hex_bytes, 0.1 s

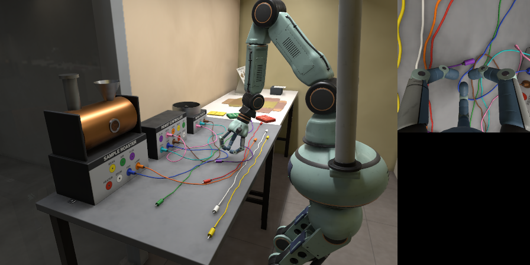R 123 479 1083, -44 89 -14, -69 -23 68, 20, tips 0 -18 133, 16 9 133, -15 9 133. Base. Camera 534, 0 34 94, 100 1 0

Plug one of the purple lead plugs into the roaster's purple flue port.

803801806800800800DBB800800800800800800800800800800800800
